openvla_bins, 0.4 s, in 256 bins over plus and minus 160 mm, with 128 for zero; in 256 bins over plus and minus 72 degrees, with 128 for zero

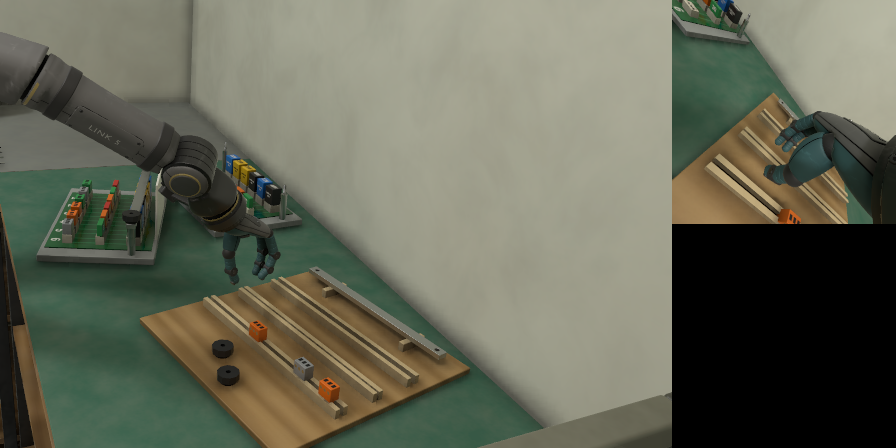R -132 74 1088, -10 91 40, 77 -18 61, 29, tips 13 19 104, 21 60 105, 5 61 105. Base. Camera 590, 11 -91 -39

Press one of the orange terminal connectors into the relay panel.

142 159 90 128 127 128 93 128 128 128 128 128 128 128 128 128 128 128 128
